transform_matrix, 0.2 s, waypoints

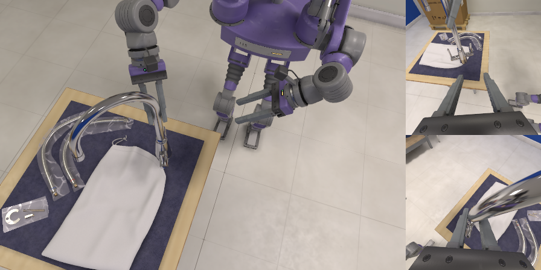R 619 -195 285, 49 32 -81, 53 -84 -1, 22. L 506 -4 251, 16 -75 -64, -98 -20 0, 48. Camera 969 5 931, -46 -11 -88, -30 95 4
right matrix: 0.685 0.535 0.495 0.619 0.429 -0.845 0.320 -0.195 0.589 -0.007 -0.808 0.285; gripper: 0.022
left matrix: 0.130 -0.979 0.156 0.506 -0.626 -0.203 -0.753 -0.004 0.769 0.000 -0.640 0.251; gripper: 0.048

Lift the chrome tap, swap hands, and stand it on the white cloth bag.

right matrix: 0.739 0.411 0.534 0.653 0.334 -0.912 0.239 -0.227 0.586 0.002 -0.811 0.286; gripper: 0.000
left matrix: 0.137 -0.981 0.139 0.502 -0.680 -0.195 -0.706 0.017 0.720 0.002 -0.694 0.246
